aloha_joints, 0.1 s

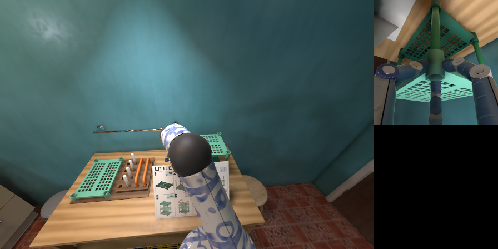R joints -41 30 -22 98 -20 48 27, 561 108 232, 27 -36 -89, 96 18 22, 24, tips 0 -20 145, 16 10 145, -18 11 146. Torso joints 582. Base. Camera 28 144 825, 83 -7 -56, -8 -100 0
[-0.723, 0.531, -0.392, 1.709, -0.345, 0.840, 0.476, 0.17, 0.000, -0.020, 0.145, 0.016, 0.010, 0.145, -0.018, 0.011, 0.146, 0.582, 0.000, 0.000, 0.000]

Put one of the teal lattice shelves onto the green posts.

[-0.731, 0.543, -0.396, 1.719, -0.354, 0.821, 0.494, 0.06, -0.001, 0.002, 0.133, -0.010, -0.008, 0.126, 0.016, -0.007, 0.119, 0.582, 0.000, 0.000, 0.000]
